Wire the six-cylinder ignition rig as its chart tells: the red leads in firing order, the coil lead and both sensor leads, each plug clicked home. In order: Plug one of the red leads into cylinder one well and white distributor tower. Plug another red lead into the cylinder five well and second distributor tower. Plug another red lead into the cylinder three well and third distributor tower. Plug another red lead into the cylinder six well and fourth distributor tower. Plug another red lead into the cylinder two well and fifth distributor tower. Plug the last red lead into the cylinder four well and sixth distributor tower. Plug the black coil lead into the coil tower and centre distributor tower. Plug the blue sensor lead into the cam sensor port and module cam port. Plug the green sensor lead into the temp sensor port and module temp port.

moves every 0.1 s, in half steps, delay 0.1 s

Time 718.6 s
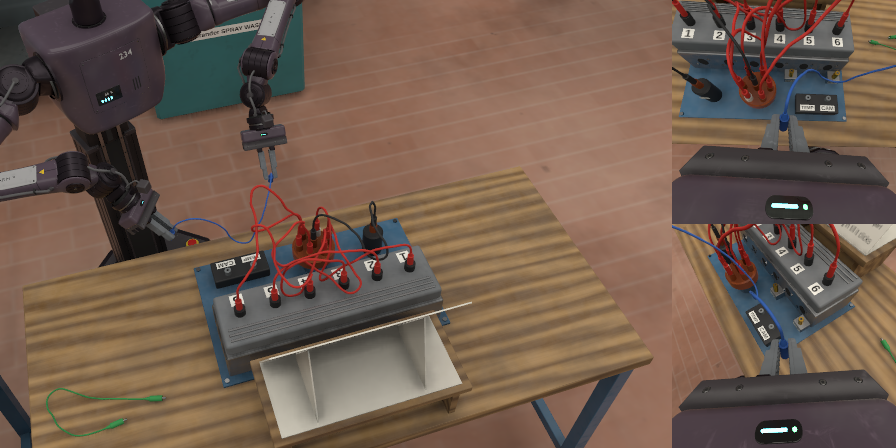C550 R399844533565575489483500401012e283797520 L456839578516581443404500473012e464767689

B508463514
B506471511
B504479508
B503487505
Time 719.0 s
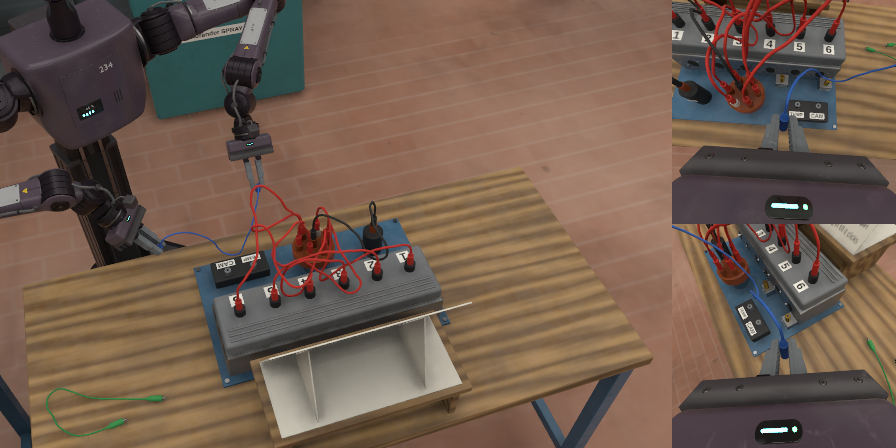C550 R395844524565575491487500401012e279797507 L450839571518581444405500469012e453767682

hold
hold
hold
hold
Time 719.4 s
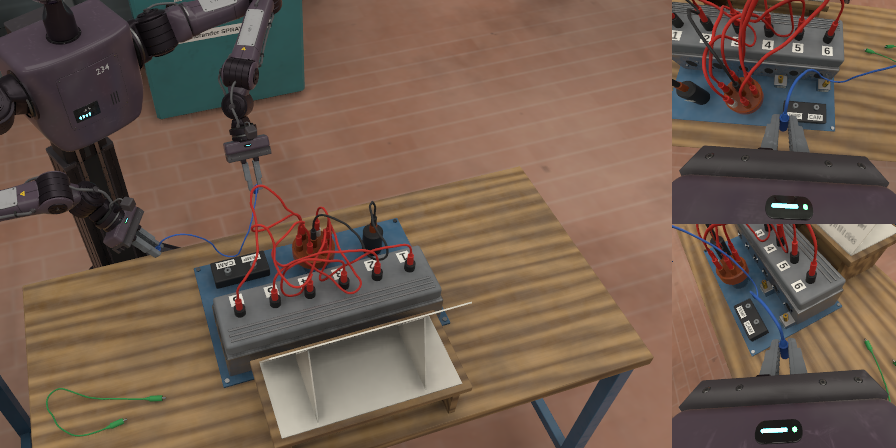C550 R395844524565575491487500401012e278797506 L450839571518581444405500469012e453767682

hold
hold
hold
hold
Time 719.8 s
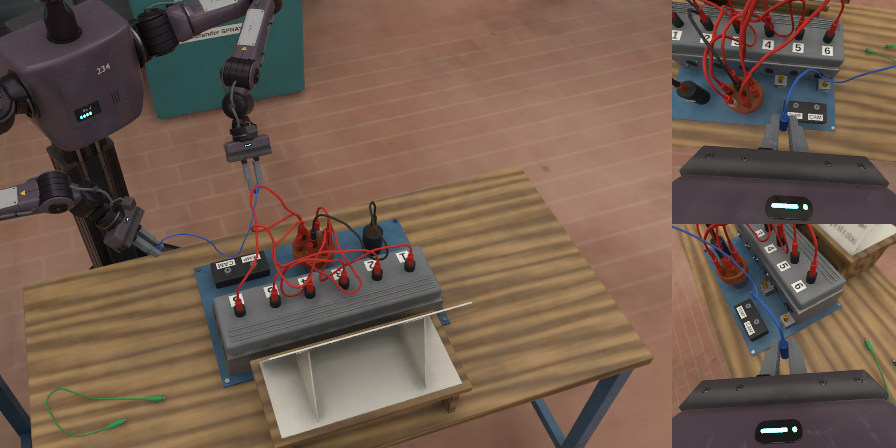C550 R395844524565575491487500401012e278797506 L450839571518581444405500469012e453767682

hold
R502502489503498498500 L496502491499502498500
R505508469505498494500 L494506477499504498500
R510516444510496486500 L497514458499500498500
R515522424511494480500 L504522439496492498500
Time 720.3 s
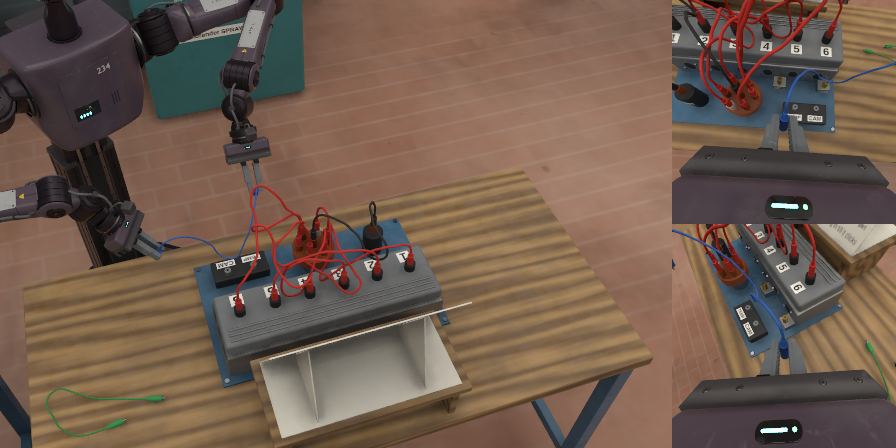C550 R396845519568573494488503401012e274796507 L450841567518580443404501470012e455766675

R521526400506492474500 L512530426491482494500
R523530386499494467500 L521532419484474491500
R519528391491496467500 L529530423474470487500e514518415
R516522411487498470500 L531528437467470484500e507528434
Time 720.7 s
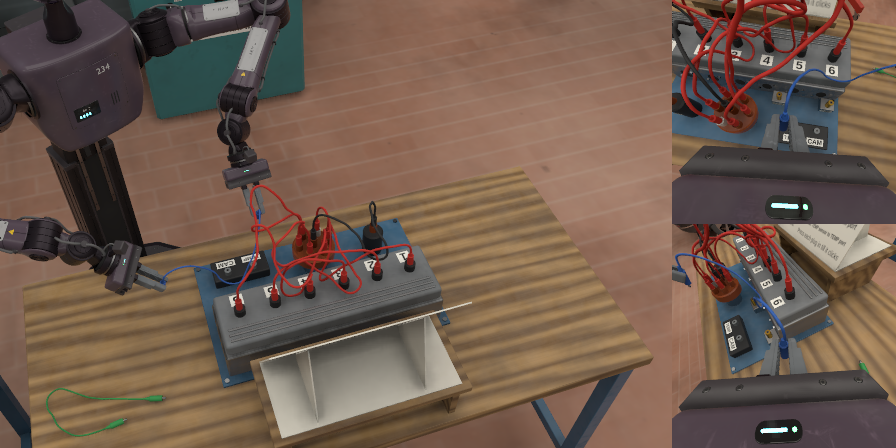C550 R401852497581558500495508400012e271799510 L454848550530574440410502456012e459767656

R512514438487498478500 L527534454467474484500e505540445
R508506463490500485500 L521542471472480485500e505550455
R503502483 L516552484482486488500e501552463
R500500497 L510562493490492492500e497556471
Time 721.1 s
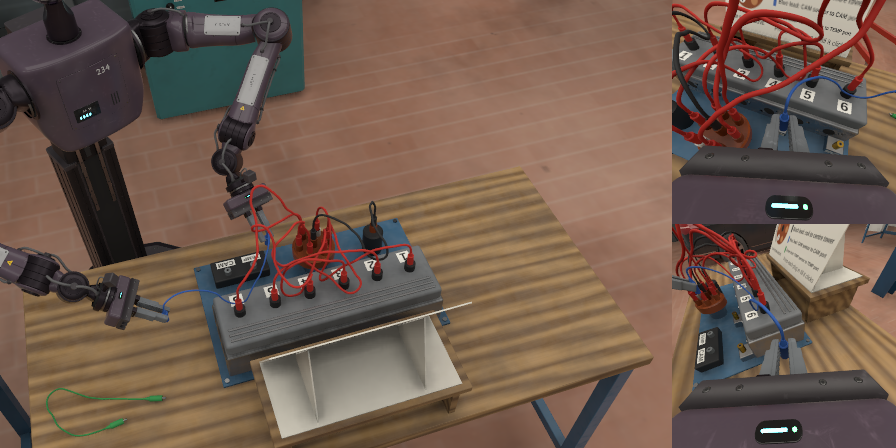C550 R404855484589546497496500400012e272802510 L459856540549556434419500441012e460776645

L503564498495496496500e495556479
L503562500e493554483
L507552495e493542483
L512536489e493528480
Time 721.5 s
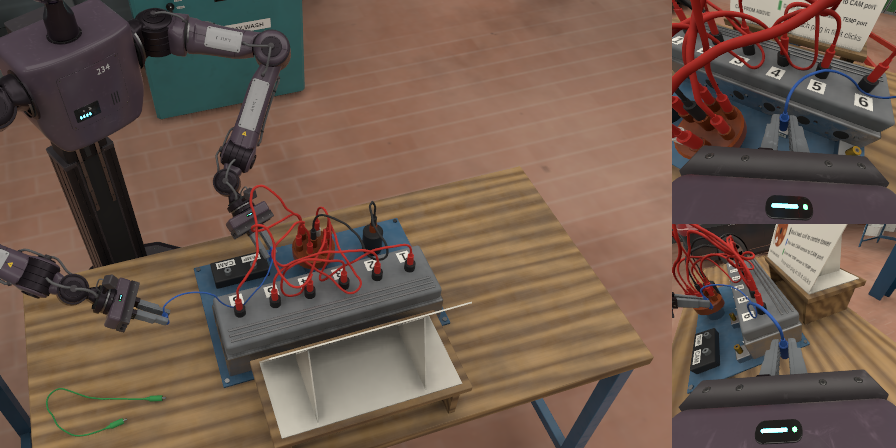C550 R404855484589546497496500400012e272802510 L460871538552553433421500438012e459787642

L516522481
L520512476
L518506477
L516502481
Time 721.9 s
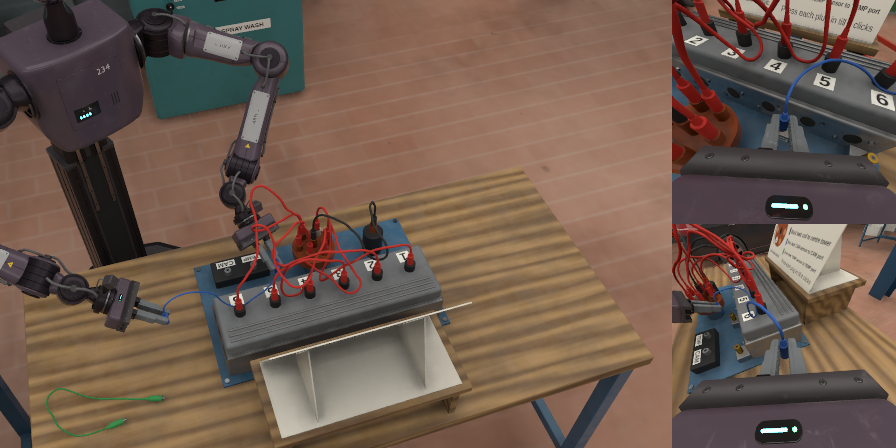C550 R404855484589546497496500400012e272802510 L464875533552553433421500439012e458790638

L512498486
L507498493
L503500498
hold
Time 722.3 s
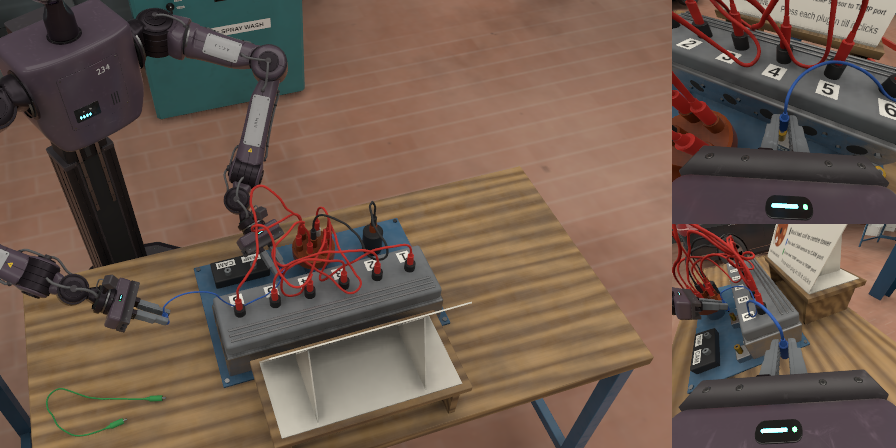C550 R404855484589546497496500400012e272802510 L467876530552553433421500439012e457791636

L500498503
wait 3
L501498504
R501498504
hold
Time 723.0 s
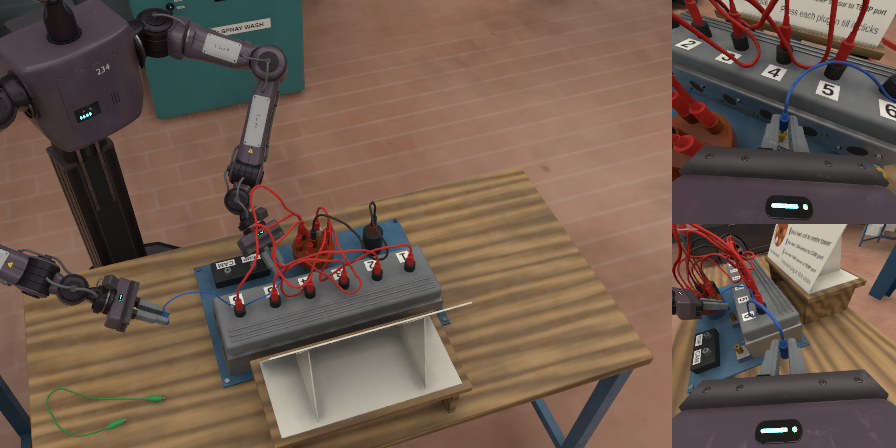C550 R404855484589546497496500400012e272802510 L467876530552553433421500439012e457790636

hold
hold
L501504502
L501508502497500500500
L500510503
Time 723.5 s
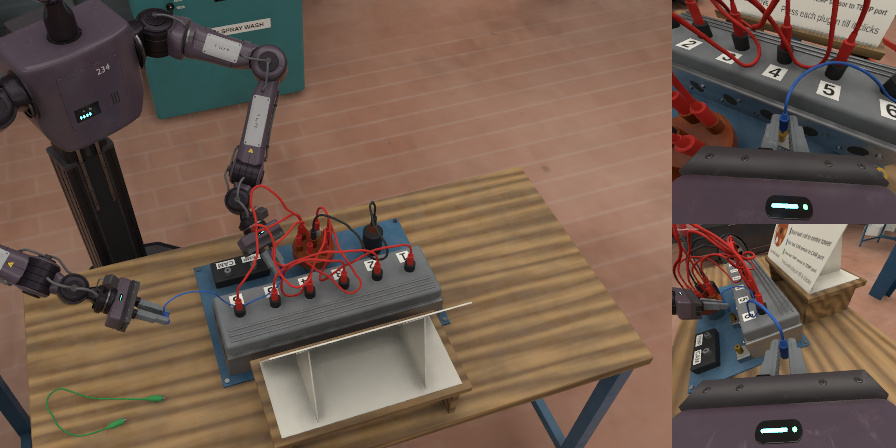C550 R404855484589546497496500400012e273802510 L467876530552553433421500439012e457791636

L500510503
hold
hold
hold
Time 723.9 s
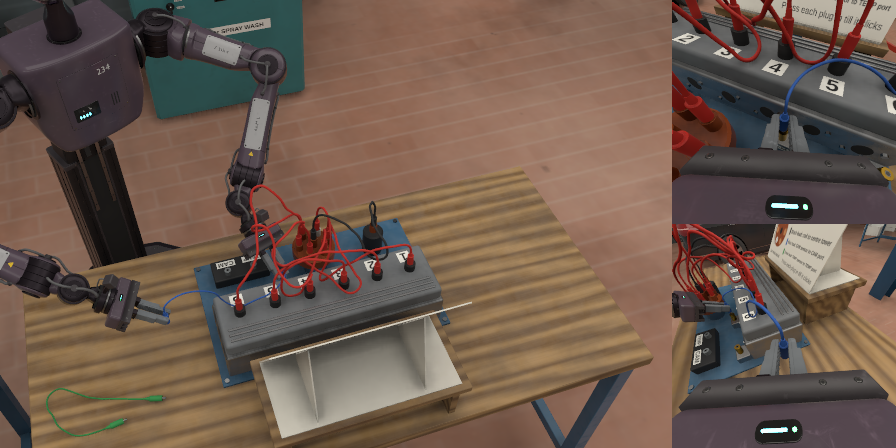C550 R404855484589546497496500400012e273802510 L467878530552552433421500439012e457792635

L497498502
hold
L497504500
L498510501
L497518502
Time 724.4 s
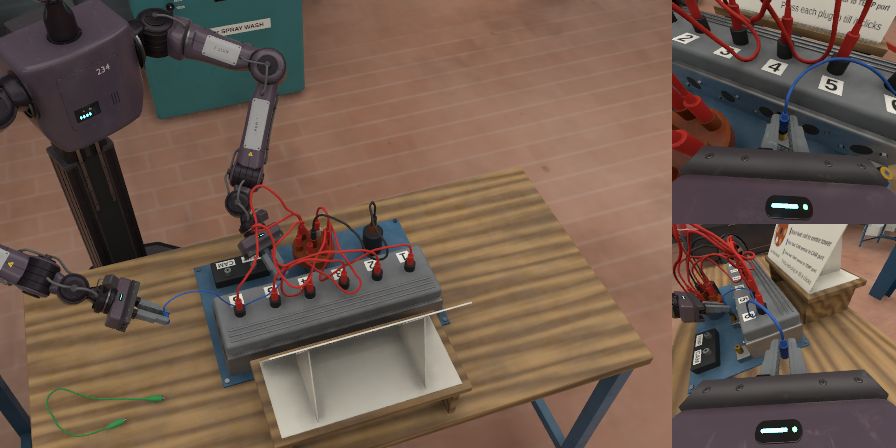C550 R404855484589546497496500400012e273802510 L467879530552552433421500438012e456792635

L497522502
L497524502
L497526502
L497522502
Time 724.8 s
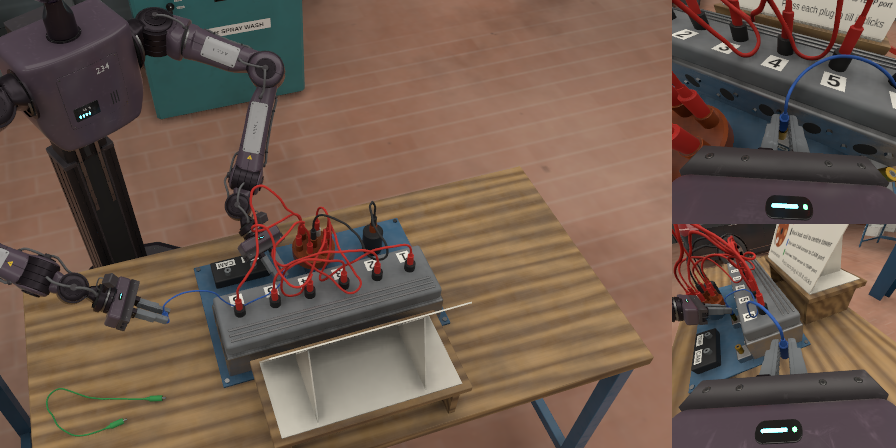C550 R404855484589546497496500400012e273802510 L467881530553551432422500438012e456794633

L498520504504502502500
L498514504
L497508502
L497502502
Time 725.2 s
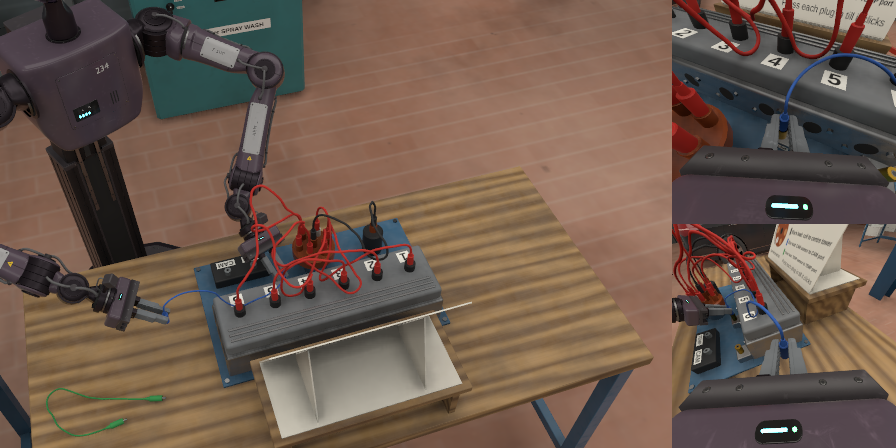C550 R404855484589546497496500400012e273802510 L467881530553551432421500438012e456794634

L497496502
hold
hold
L497498502
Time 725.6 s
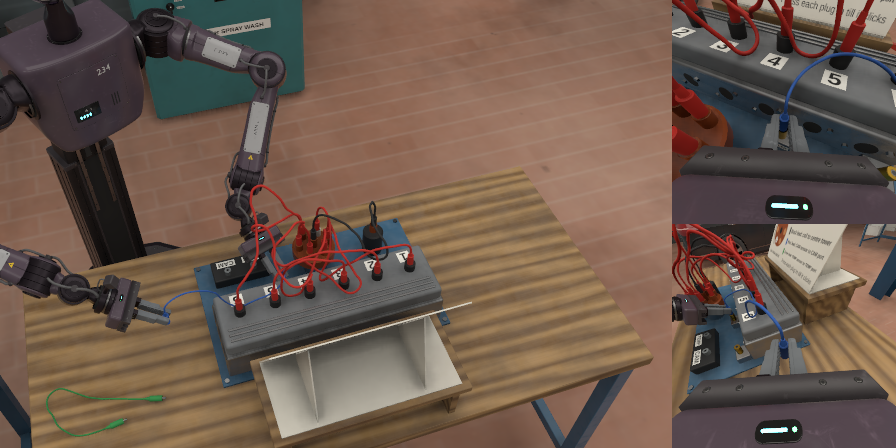C550 R404855484589546497496500400012e273802510 L467881530552552433421500439012e456793634

L497502502
hold
hold
hold
L497502502501500502515
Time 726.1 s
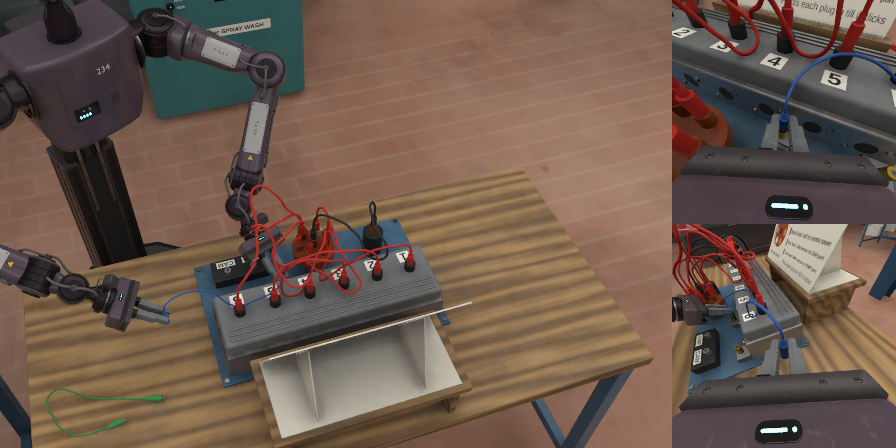C550 R404855484589546497496500400012e273802510 L467881530553552433421500438012e456793634

L497502502501500502509
hold
hold
hold
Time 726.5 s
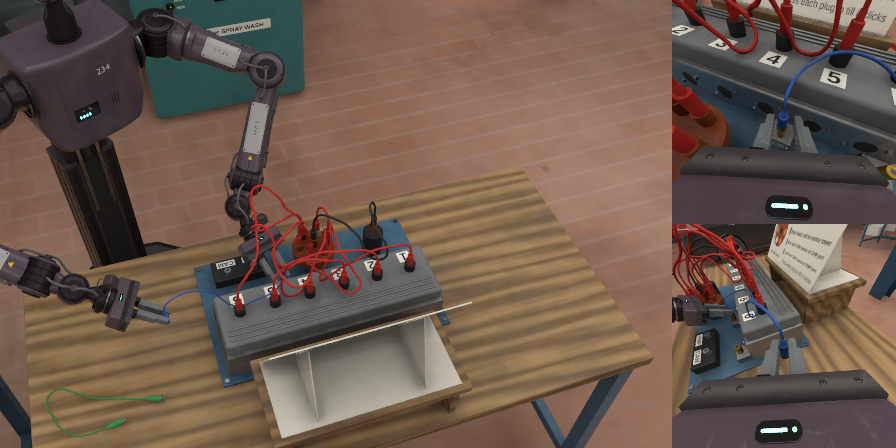C550 R404855484589546497496500400012e273802510 L466881530552553433421500439023e456794634

hold
hold
hold
L499496506
L496492508499500498500
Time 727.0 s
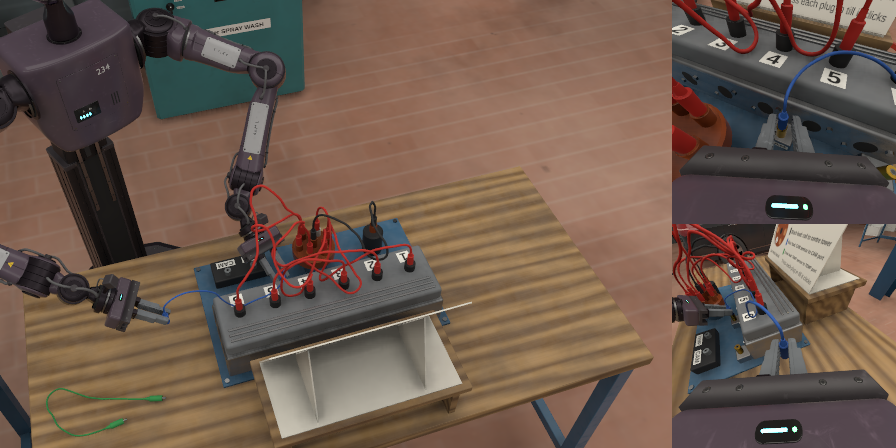C550 R404855484589546497496500400012e273802510 L466881530552553433421500439021e456793634

R499504508500498503500 L489484515
R498514518500498510500 L483474524
R498528536500498522500 L477462533
R499544557500496534500 L471448542e511468534
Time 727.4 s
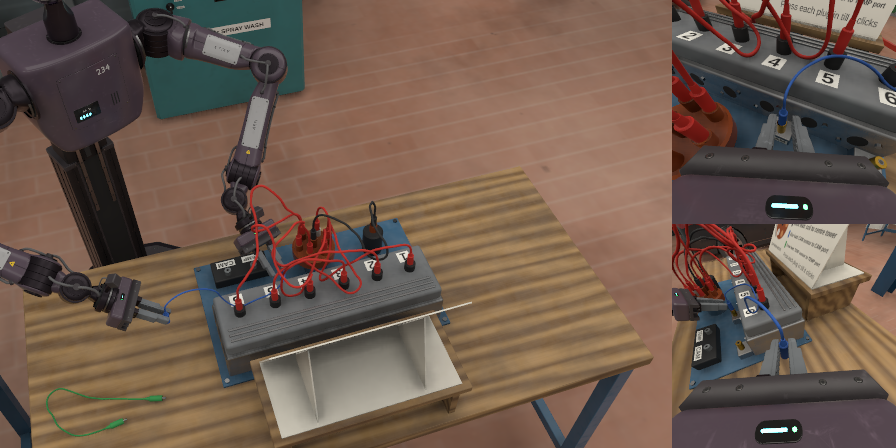C550 R404860489583556498498500400012e274802510 L462874536553552433421500439021e458790639

R502552577499494540500 L467438547501502502500
R508550592499492537500 L466430548505504504500
R520546606501490529500 L465426551512508506500
R535534610500490514500 L465422551517514510500
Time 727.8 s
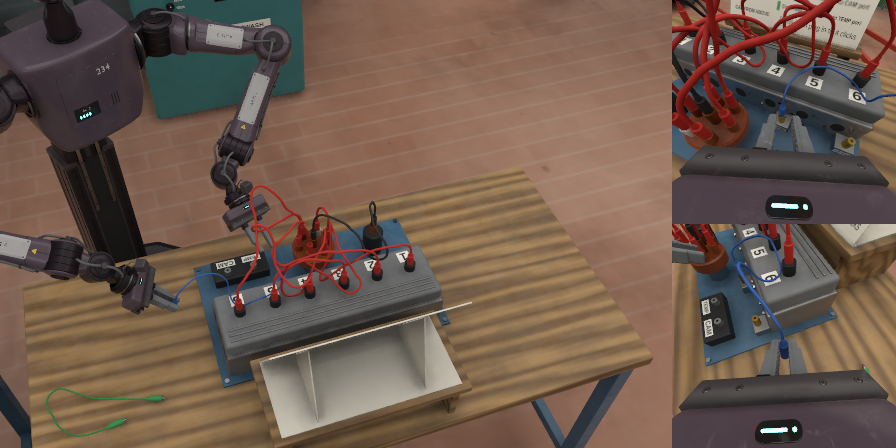C550 R406870507568573502503500400012e284806508 L455861545549557433419501441021e460782653

R548518610500490500500 L469424556524522513500
R556506608501492487500 L470430562529526514500
R560494597502492474500 L471440567529526514500
R562486586504492463500 L474452564525522512500
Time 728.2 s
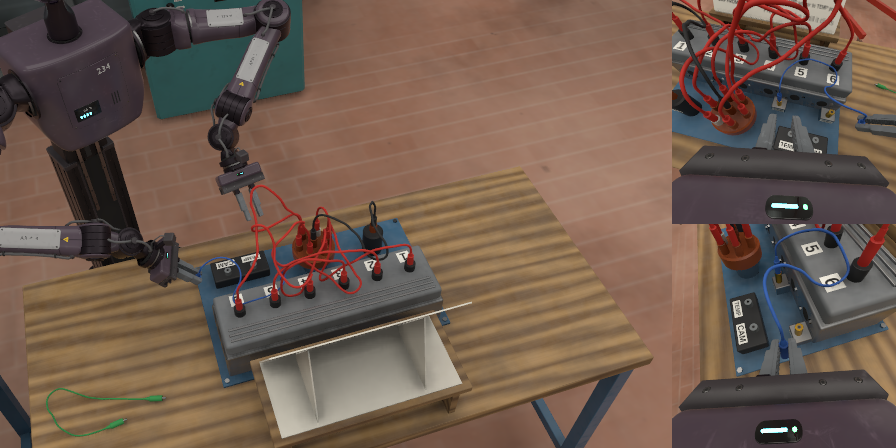C550 R420872532575565508511500401012e293814510 L448844560528574439409502460021e458774669

R558484572504494461500 L481466553519518509500
R547496553505496465500 L486480536513514505500
R535512532503498473500 L490490521507508503500
R520528518501500484500 L496496508
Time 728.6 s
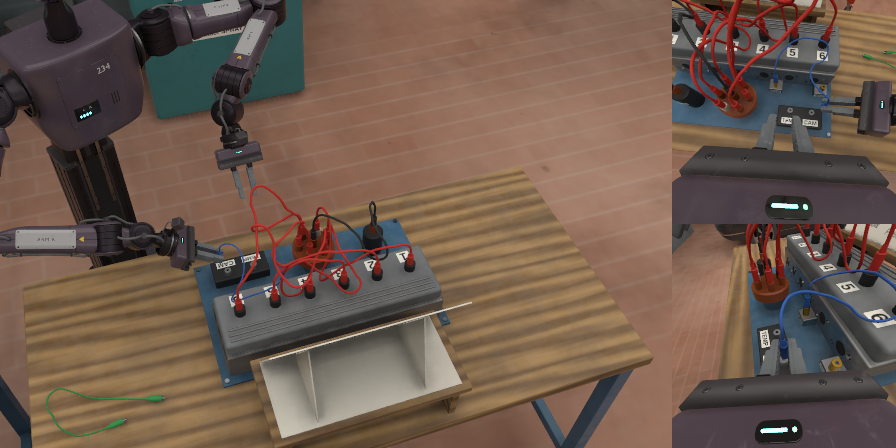C550 R429872542587548512514500401012e296823516 L445840567521579443405501468021e455772676

R509530506
R503522500
R498512501
R497506500
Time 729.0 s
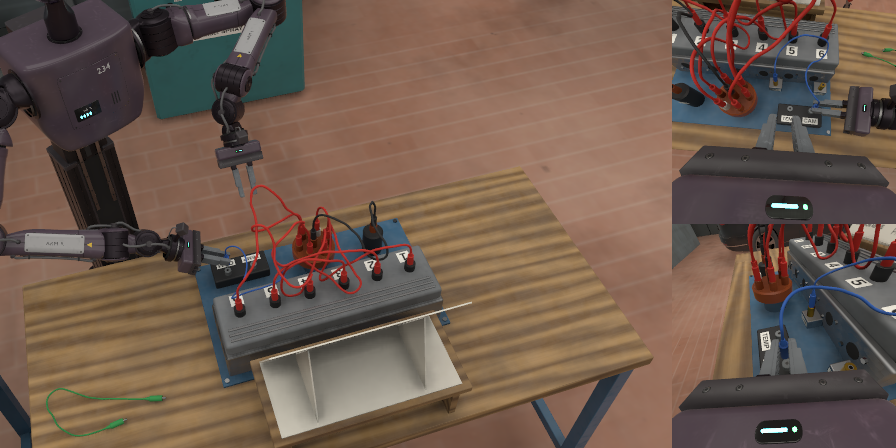C550 R431877543588546512514500401012e298826518 L445841567521579443405501468021e455772676

hold
hold
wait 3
R496498498 L496498498
hold
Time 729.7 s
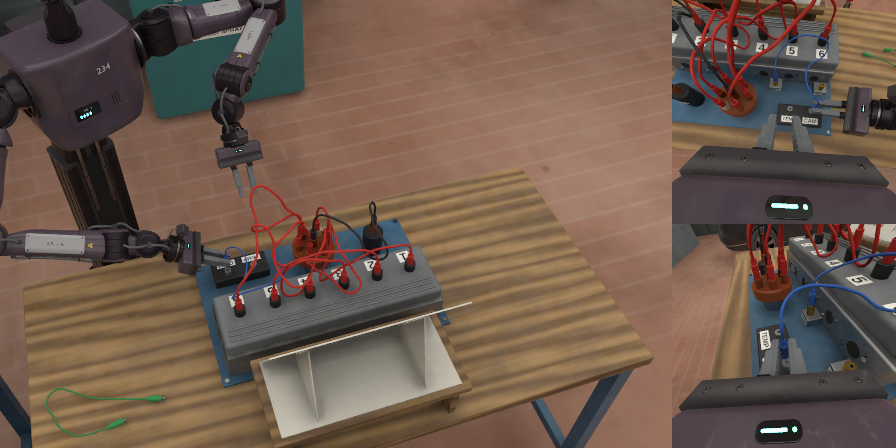C550 R431878543588546512514500401012e298826518 L445840567521579443405501468021e455772676

hold
hold
R498502501
R497508502
R496512501
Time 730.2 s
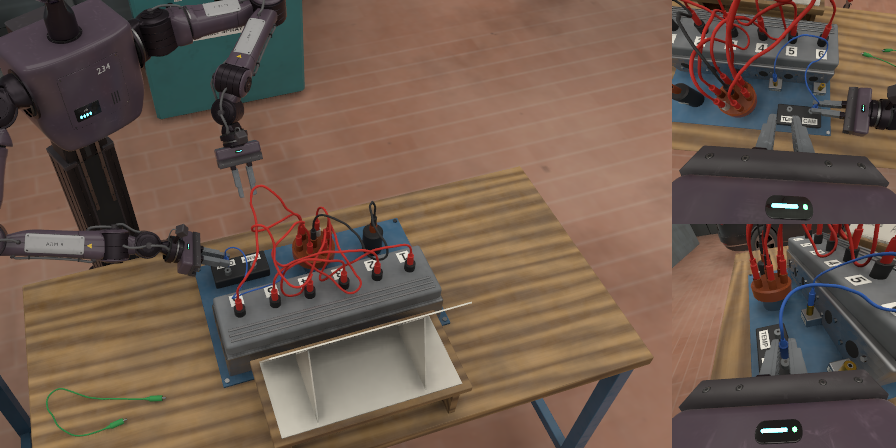C550 R431878543588546512514500401012e298826519 L445840566521579443405501468021e455772676

R497510500
hold
hold
hold
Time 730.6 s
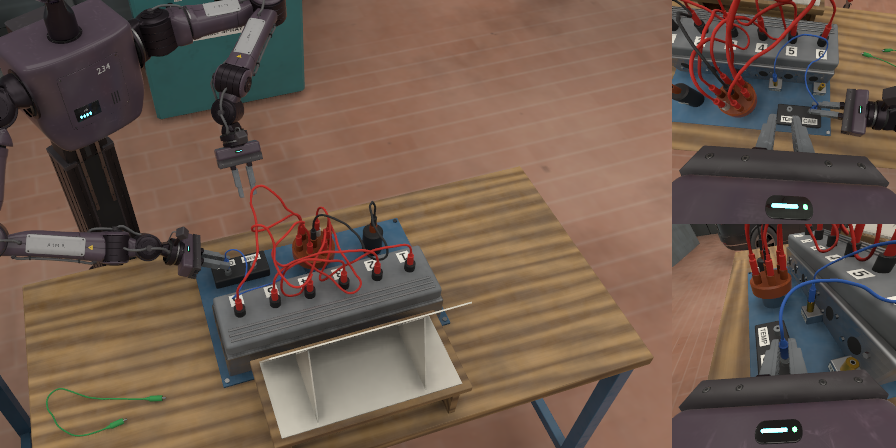C550 R431880543588546512514500401012e298826519 L445840566521579443405501468021e455772676

hold
R498500501500498497500
R498504501
R498510501
R498516501
R498522501 L498498501
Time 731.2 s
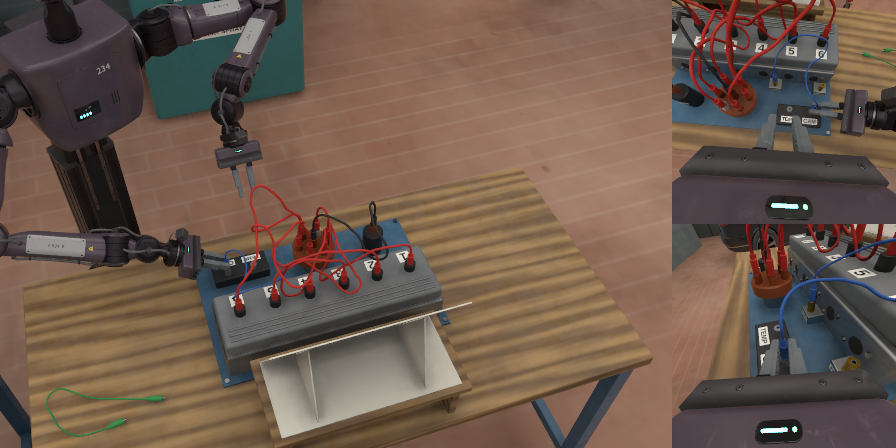C550 R431881543589544513514500401012e298827520 L445840566521579443405501468021e455772676

R498526501
R498528501
hold
hold
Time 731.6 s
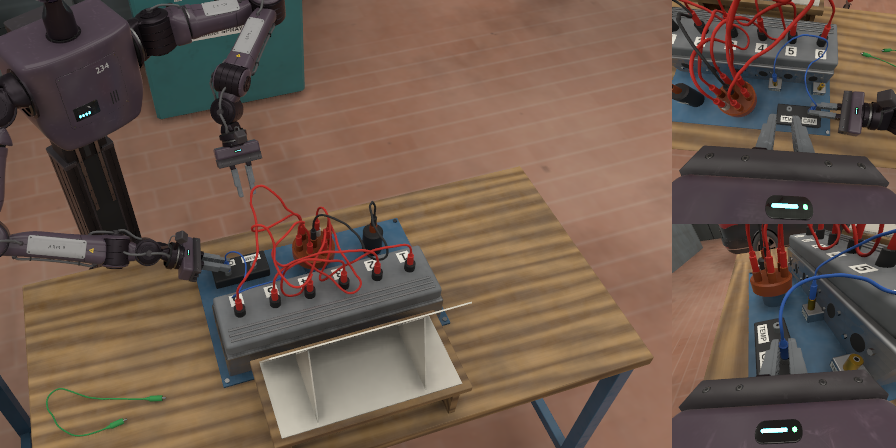C550 R431883543589543513514500401012e299828520 L445840567521579443405502468021e455772676

R498516501
R498510501
R498502501
R498498501
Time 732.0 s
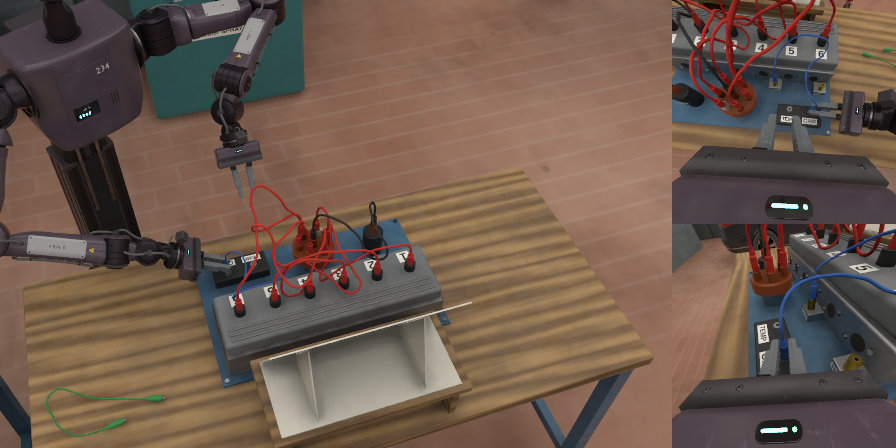C550 R431883543589544513514500401012e298827520 L445841566521579443405501467021e455772676

R498496501
hold
R498500501
R498502501
R498504501
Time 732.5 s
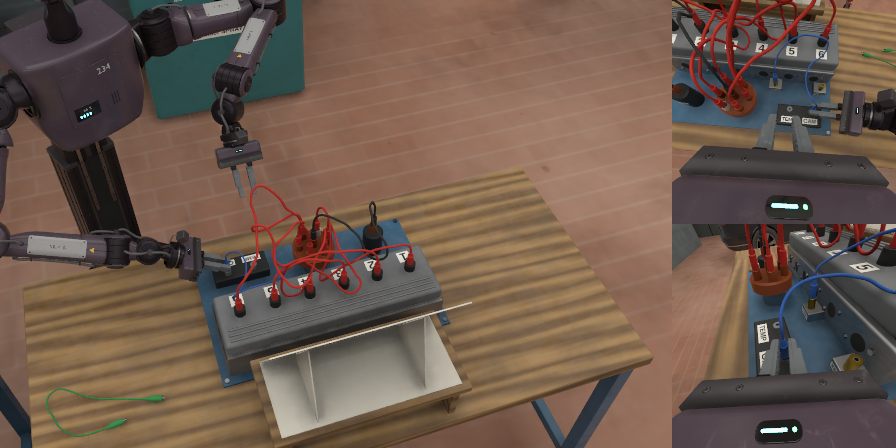C550 R431883543589545513514500401012e299827520 L445840567521579443405501468021e455772676

hold
hold
R498498501500500500500
hold
hold
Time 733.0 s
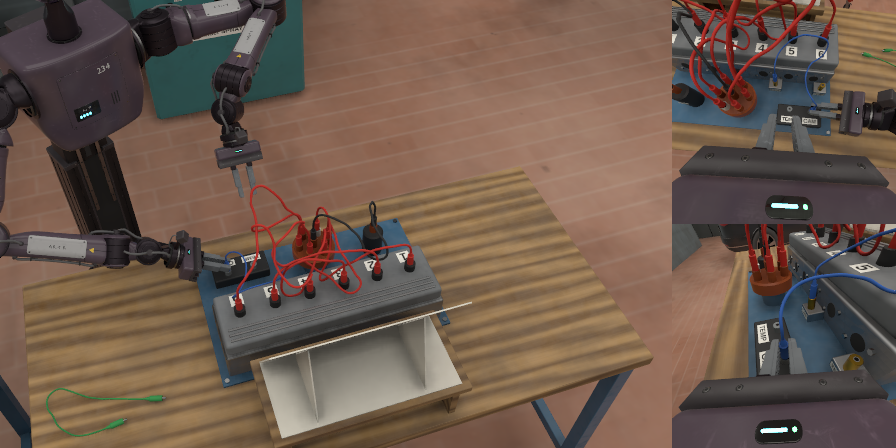C550 R431883543589544513514500401012e298827520 L445840566521579443405501468021e455772676

hold
R498500501500500500514
R498500501500500500509
hold
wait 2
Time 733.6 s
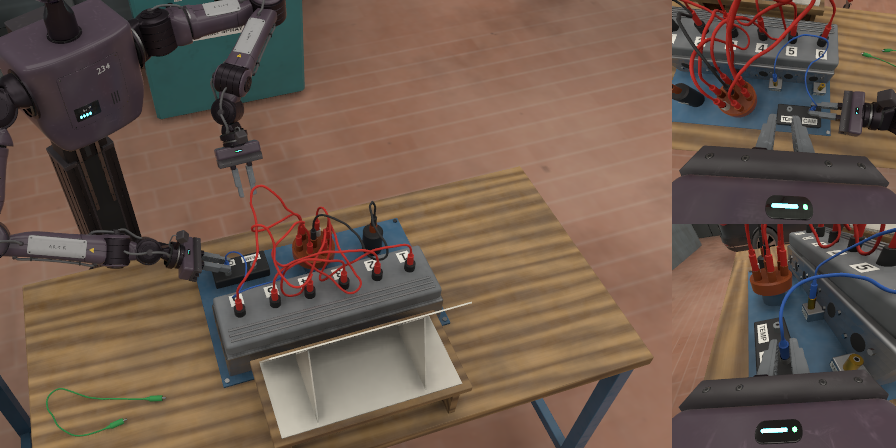C550 R431883543589545513514500401021e299827520 L445840567521579443405501467021e455772676

hold
R497498500
hold
R496496501
R492496499
R483490497
